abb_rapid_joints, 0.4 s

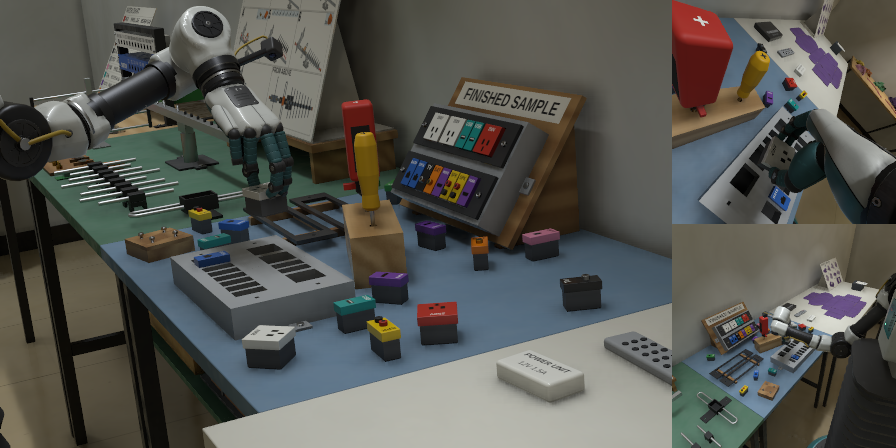R joints 26 -3 79 -42 -108 89, 471 -312 139, -1 0 -100, -16 -99 0, 40, tips 15 19 124, 24 74 126, 6 74 125, -10 42 56, -22 42 51. Torso joints 443. Base. Camera -455 -1461 455, 65 72 -25, 72 -69 -10
MoveAbsJ [25.9,-3.4,78.6,-41.8,-107.6,88.8], vmax, fine, tool0;
g_MoveTo 39.9;
Set_thumb [14.9,18.8,124.2];
Set_index [24.1,73.5,125.6];
Set_middle [6.5,73.8,125.4];
Set_ring [-10.4,42.3,56.0];
Set_little [-22.0,41.7,50.7];
Set_torso [443.0];
Set_base [0.0,0.0,0.0];

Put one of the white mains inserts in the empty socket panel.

MoveAbsJ [29.9,-6.7,61.9,-40.8,-105.6,108.0], vmax, fine, tool0;
g_MoveTo 25.1;
Set_thumb [16.3,36.6,120.4];
Set_index [23.3,63.8,123.9];
Set_middle [6.0,65.2,123.1];
Set_ring [-10.6,42.5,55.8];
Set_little [-21.7,41.7,50.6];
